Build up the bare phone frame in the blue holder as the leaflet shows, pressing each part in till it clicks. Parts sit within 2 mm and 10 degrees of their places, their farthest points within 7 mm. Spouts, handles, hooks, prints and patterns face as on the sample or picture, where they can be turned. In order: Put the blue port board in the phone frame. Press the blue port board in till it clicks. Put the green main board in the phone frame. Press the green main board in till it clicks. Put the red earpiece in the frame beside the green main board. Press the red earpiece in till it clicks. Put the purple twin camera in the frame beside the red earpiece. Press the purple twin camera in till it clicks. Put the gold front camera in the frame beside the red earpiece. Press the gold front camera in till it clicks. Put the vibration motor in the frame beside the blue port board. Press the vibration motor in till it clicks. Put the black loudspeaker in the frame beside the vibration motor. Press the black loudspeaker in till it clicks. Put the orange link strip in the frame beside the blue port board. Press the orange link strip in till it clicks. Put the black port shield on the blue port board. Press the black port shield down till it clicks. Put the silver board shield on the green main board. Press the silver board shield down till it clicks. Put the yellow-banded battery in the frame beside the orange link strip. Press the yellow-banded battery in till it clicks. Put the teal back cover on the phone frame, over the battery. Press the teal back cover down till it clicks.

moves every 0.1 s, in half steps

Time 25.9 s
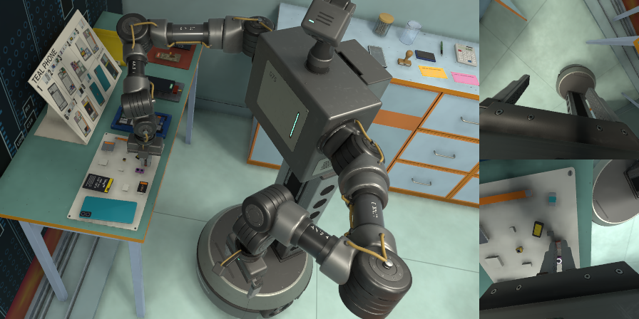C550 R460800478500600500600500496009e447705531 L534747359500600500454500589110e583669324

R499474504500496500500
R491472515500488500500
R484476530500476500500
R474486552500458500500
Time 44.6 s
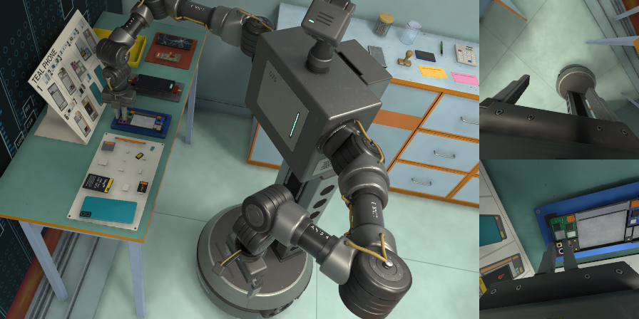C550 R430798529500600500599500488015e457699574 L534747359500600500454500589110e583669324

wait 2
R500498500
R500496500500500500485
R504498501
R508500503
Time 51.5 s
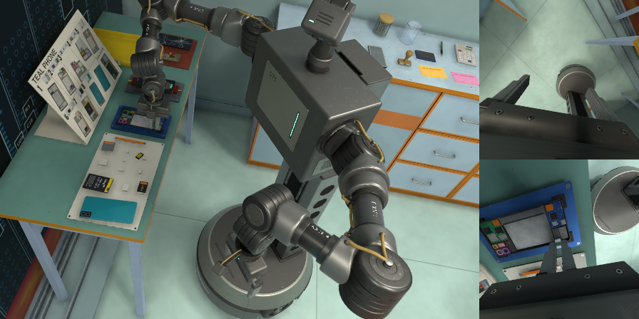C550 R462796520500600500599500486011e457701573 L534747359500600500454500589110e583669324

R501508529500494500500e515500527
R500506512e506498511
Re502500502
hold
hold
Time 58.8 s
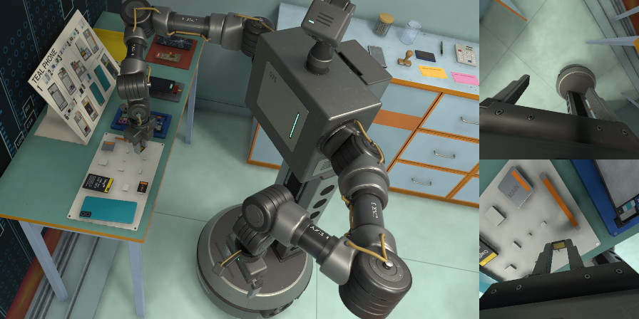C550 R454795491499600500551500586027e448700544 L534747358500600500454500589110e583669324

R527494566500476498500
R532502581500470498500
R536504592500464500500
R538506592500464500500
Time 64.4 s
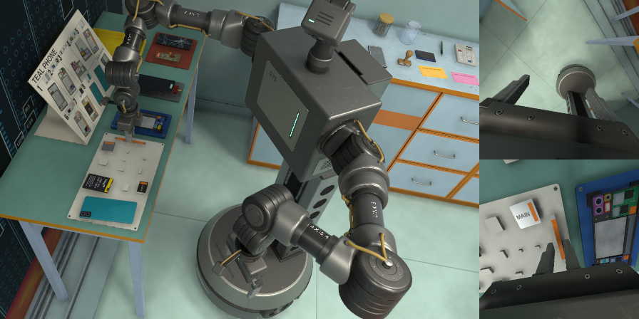C550 R442797503500600500513500599019e450698555 L534747359500600500454500589110e583669324

R500506500
R500514502
R500520502
R500518500
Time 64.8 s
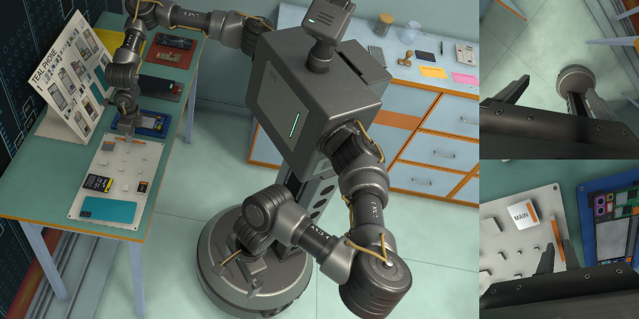C550 R442799503500600500513500599019e450699555 L534747359500600500454500589110e583669324

R502514500
R502508500
hold
hold
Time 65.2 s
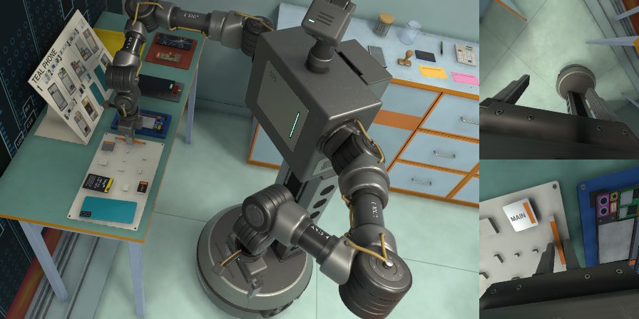C550 R443801503500600500513500599019e450701555 L534747359500600500454500589110e583669324

R500500500498500500488
hold
R500500500
hold
hold
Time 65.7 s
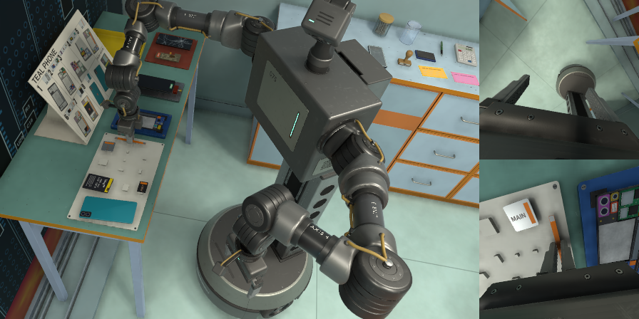C550 R442801503500600500513500599009e450701555 L534747359500600500454500589110e583669324

R500500500500500500497
R500500500500500500504
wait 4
R500494500
R501488504
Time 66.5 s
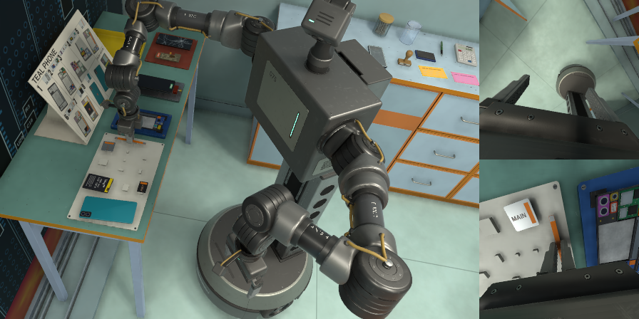C550 R442800503500600500513500599009e450701555 L534747359500600500454500589110e582669324

R504482513
R508478526
R514478545
R519480564
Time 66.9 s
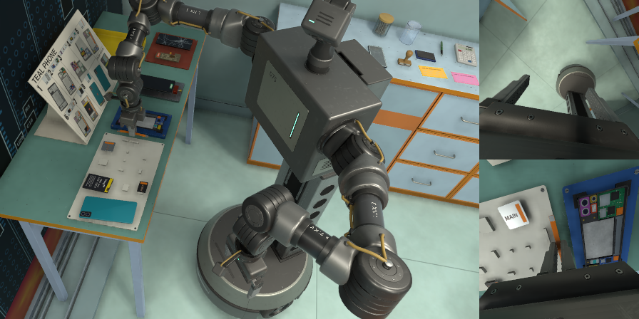C550 R444796510500600500513500599009e452698562 L534747358500600500454500589110e583669324

R522488579
R524498590
R526506590
R524508582
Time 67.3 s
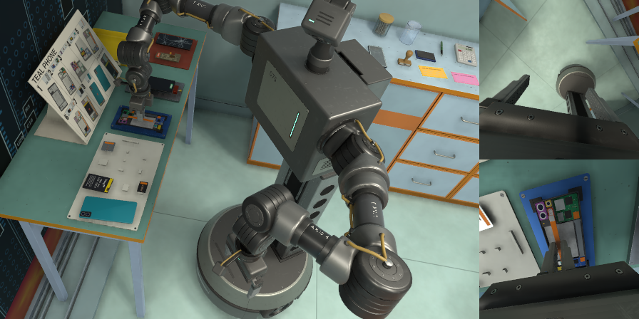C550 R449795527500600499513501599009e460697579 L534747359500600500454500589110e583669324

R518508560
R514508545e525496533
R508508526502500500500
R502504511
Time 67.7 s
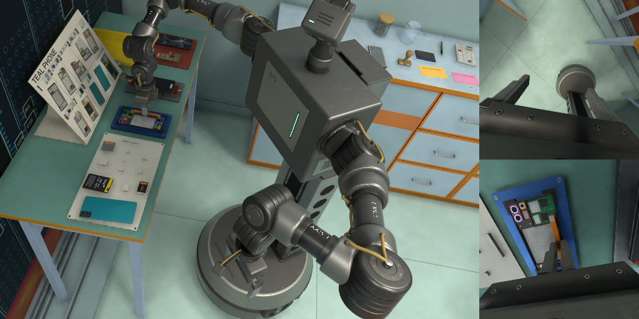C550 R452797537500600500513500599009e466697587 L534747359500600500454500589110e583669324

R500502502
hold
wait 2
R502502500
R502504500500498500500
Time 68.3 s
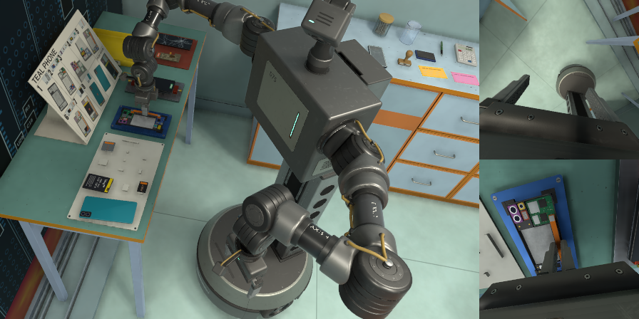C550 R452797537500600500513500599009e466697587 L534747359500600500454500589110e583669324

R500506500
R500504500500500500510
R500502500500500500505
hold
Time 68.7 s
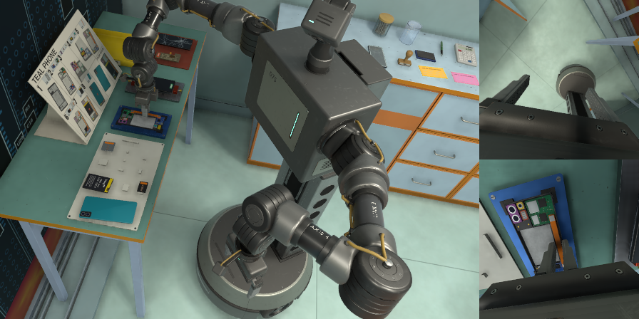C550 R452798537500600500512500599019e466697587 L534747359500600500454500589110e583669324

hold
hold
hold
hold
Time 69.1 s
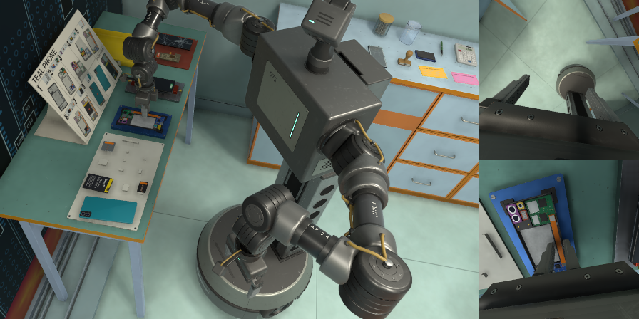C550 R452798537500600500512500599017e466697587 L534747359500600500454500589110e583669324

hold
hold
R500498500
R500496500500500500486
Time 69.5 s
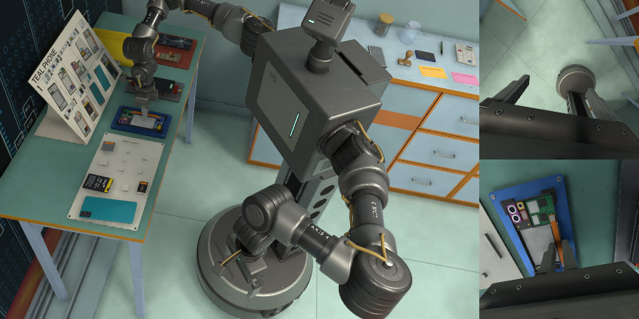C550 R452798537500600500512500599014e466697587 L534747359500600500454500589110e583669324

R500498498
R501498496
R499500494
R497500491
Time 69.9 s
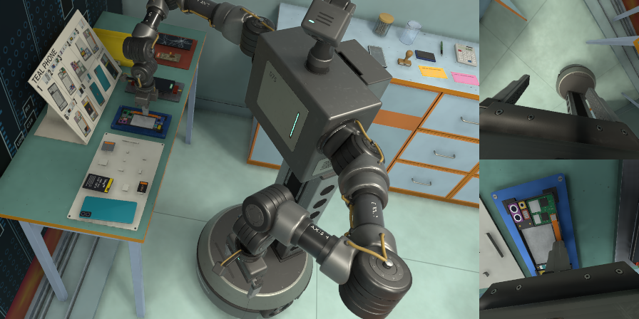C550 R452798536500600500512500599000e465697586 L534747359500600500454500589110e583669324

R499504494
R500508498
R502516502
R502520502
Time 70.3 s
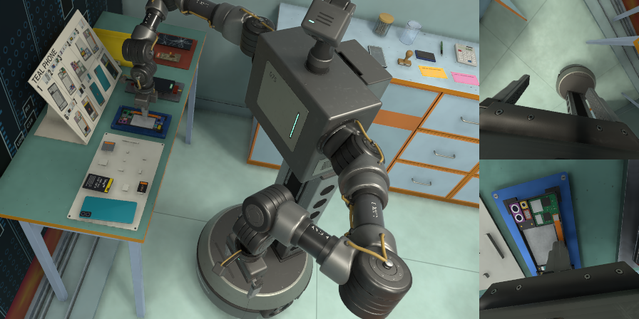C550 R451799535500600500512500599000e465698585 L534747358500600500454500589110e583669324

R502524502
R500528502
hold
R502530502
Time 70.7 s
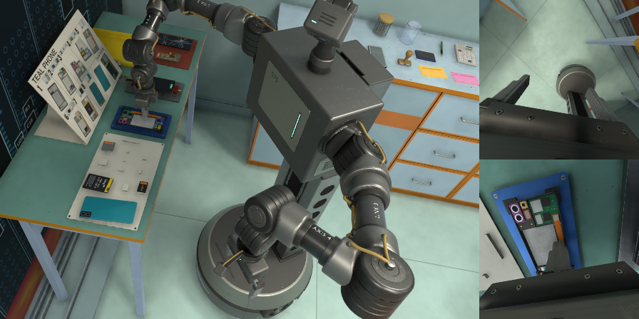C550 R451799535499600501512499599000e464698585 L535747358500600500454500589110e582669324

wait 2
R502522502
R502512502
R502498502
R500482500498500500539
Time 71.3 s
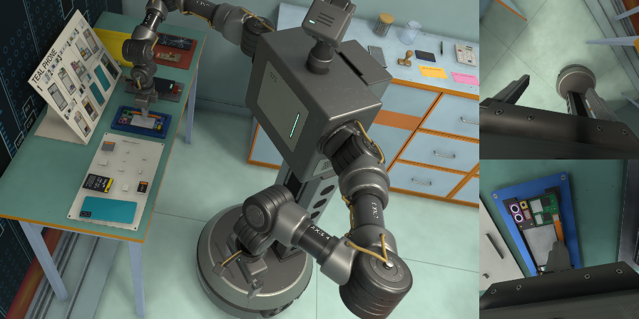C550 R451799535500600500512500599000e465698585 L534747358500600500454500589110e583669324

R502470490498494500500
R504466476500488500500
R506476456500476500500
R504488434500464500500
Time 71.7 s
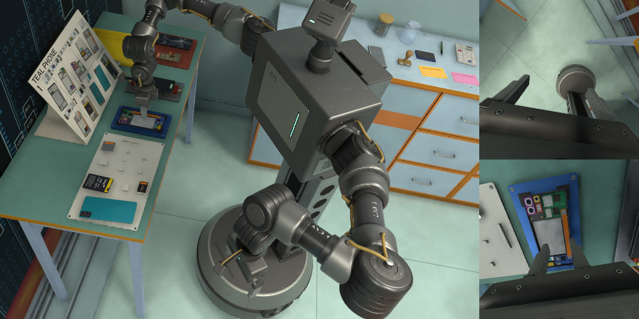C550 R452794532500600500506500600038e463696583 L535747359500600500454500589110e583669324

R508498412500452500500e450494418
R511500394500442500500
R511500386500436500500
R512500380500434500500
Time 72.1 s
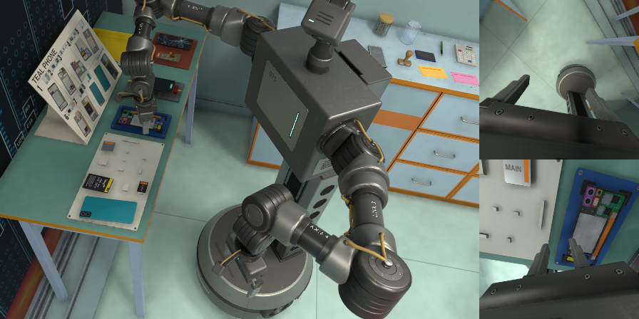C550 R454793510500600500464500593039e453695564 L534747359500600500454500589110e582669324

R514502380500432500500
R512504380500432500500e472502377
R512506380500434500500e480500374
R512506380500434500500e490502378
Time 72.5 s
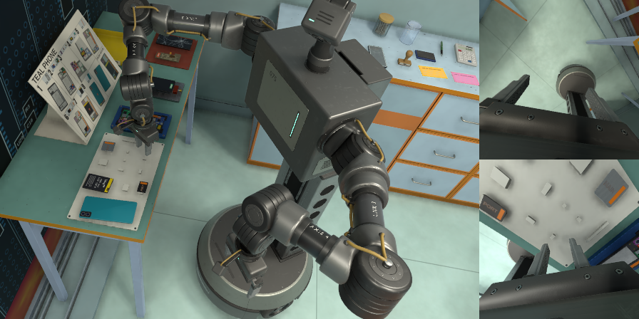C550 R457794485500600500424500565039e446696537 L534747359500600500454500589110e582669324

R513508382500434500500e498504378
R512508388498440500500e506498387
R509508404498448500500e511502406
R506506424498458500500
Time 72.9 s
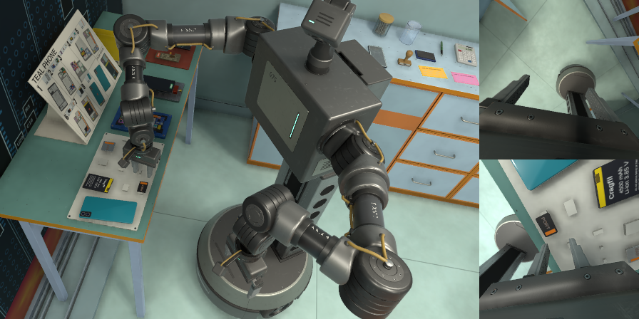C550 R459795461500600500403500526039e448696513 L534747358500600500454500589110e582668324

R507510450500470500500
R503504470500482502500
R501502486
R499500496498498500500
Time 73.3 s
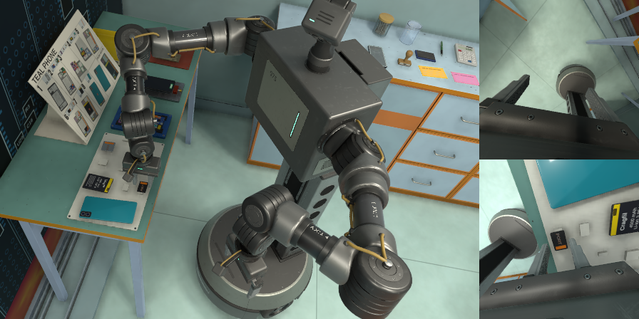C550 R460796454500600500401500511039e449697505 L534747358500600500454500589110e582669324

R500500502
R500500502500500500500
hold
R500506500
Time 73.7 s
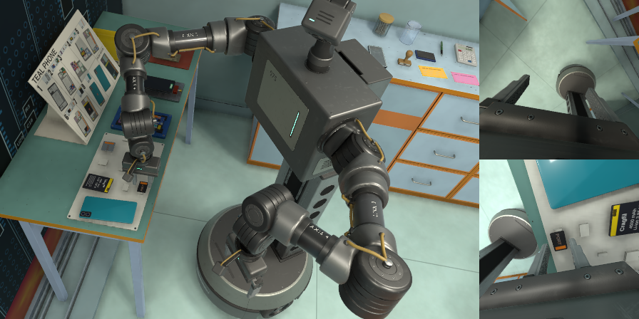C550 R460796454500600500401500510039e449697505 L534747359500600500454500589110e582669324

R500514502
R502520502
R500518502
R500514500
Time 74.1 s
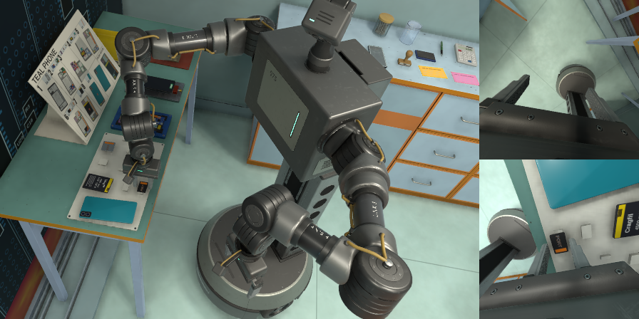C550 R460800454500600500401500510039e450700505 L534747359500600500454500589110e582669324

R500508500
hold
hold
R500500502500500500484
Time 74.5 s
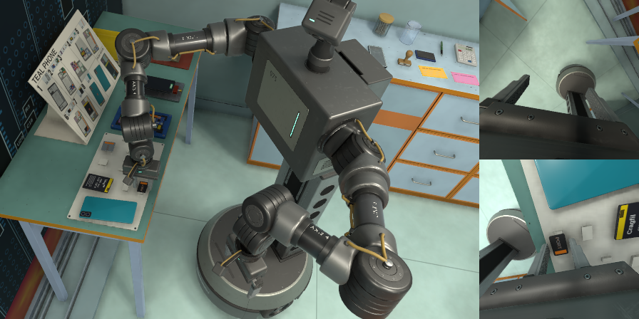C550 R460801454500600500401500510039e450700505 L534747359500600500454500589110e582669324

hold
hold
hold
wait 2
R500494500
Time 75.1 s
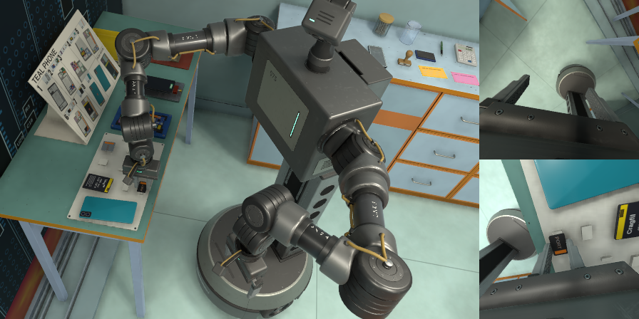C550 R460801454500600500401500510028e450700505 L534747359500600500454500589110e582669324

R502490502
R501482514
R503478531
R504476556
